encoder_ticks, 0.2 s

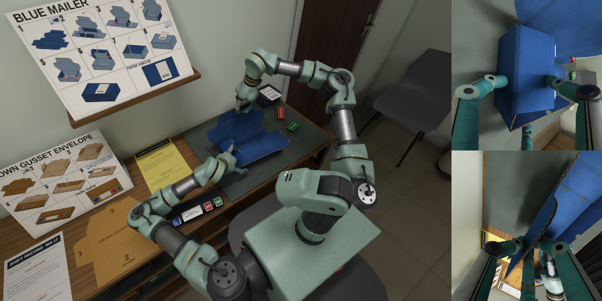R joints 119 35 -101 82 -98 99 24, 580 -171 238, 20 21 -96, -97 15 -17, 0, tips 0 -7 146, 6 5 145, -3 6 145. L joints 73 27 -75 125 -153 80 25, 475 -63 77, 43 -62 -66, 44 -50 75, 90, tips 0 43 147, 37 -21 146, -64 -37 147. Torso joints 285. Base. Camera -42 234 862, 57 -29 -77, -52 -85 -6
3402,2443,900,2976,937,3172,2320,0,0,-7,146,6,5,145,-3,6,145,2880,2350,1195,3476,303,2953,2331,90,0,43,147,37,-21,146,-64,-37,147,285,0,0,2048

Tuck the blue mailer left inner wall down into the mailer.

3398,2443,900,2979,936,3168,2323,41,0,23,123,-26,-15,112,29,-17,110,2879,2349,1195,3471,308,2951,2328,68,0,43,147,37,-21,146,-45,-26,150,285,0,0,2048
